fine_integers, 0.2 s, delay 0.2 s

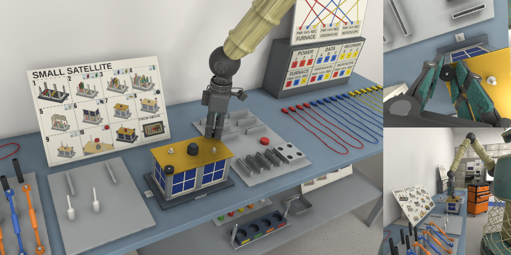R 692 -159 941, 0 0 -100, -49 87 0, 24. Camera 333 580 1518, 42 -70 -57, -82 -56 9
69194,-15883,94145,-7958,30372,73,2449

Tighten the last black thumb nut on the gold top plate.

69211,-15812,94022,-7917,30388,67,3567
